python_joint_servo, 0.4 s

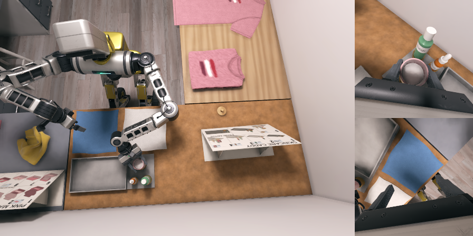R joints 126 35 -97 103 -58 97 -77, 380 -120 222, 0 0 -100, -57 -82 0, 110. L joints 93 30 -96 95 -137 96 -79, 584 198 92, 61 46 -65, 60 -80 0, 57. Torso joints 242. Base. Camera 577 383 1123, -25 1 -97, -2 100 1
right.servo_j([2.196, 0.616, -1.685, 1.797, -1.020, 1.697, -1.345])
right.gripper.move(0.110)
left.servo_j([1.623, 0.523, -1.669, 1.661, -2.383, 1.682, -1.374])
left.gripper.move(0.057)
torso.move(0.242)
base.move(0.000, 0.000, 0.000)

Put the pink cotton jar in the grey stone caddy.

left.servo_j([1.576, 0.518, -1.700, 1.651, -2.424, 1.646, -1.338])
left.gripper.move(0.046)
